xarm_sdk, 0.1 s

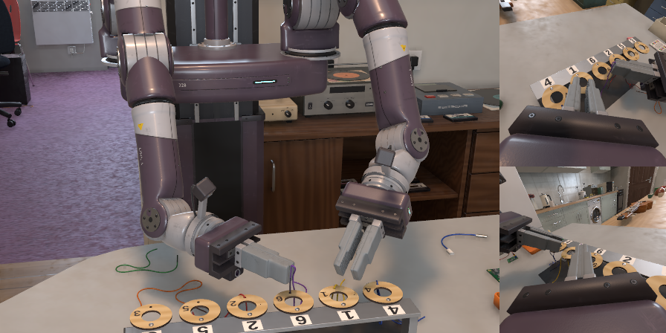R 625 1 889, 74 67 -6, 67 -74 0, 0. L 629 94 888, 62 -56 -55, -67 -74 0, 14. Base. Camera 1310 -164 1303, -92 16 -35, 17 98 0
right.set_servo_cartesian([624.8, 1.3, 889.1, -179.7, -86.7, 42.0])
right.set_gripper_position(0)
left.set_servo_cartesian([628.5, 94.3, 888.4, 179.9, -56.7, -42.2])
left.set_gripper_position(127)
base.move(0.0, 0.0, 0.0)

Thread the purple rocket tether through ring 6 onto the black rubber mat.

right.set_servo_cartesian([623.8, 1.9, 885.9, -180.2, -86.7, 42.5])
right.set_gripper_position(1)
left.set_servo_cartesian([628.7, 94.4, 888.3, 179.9, -56.7, -42.2])
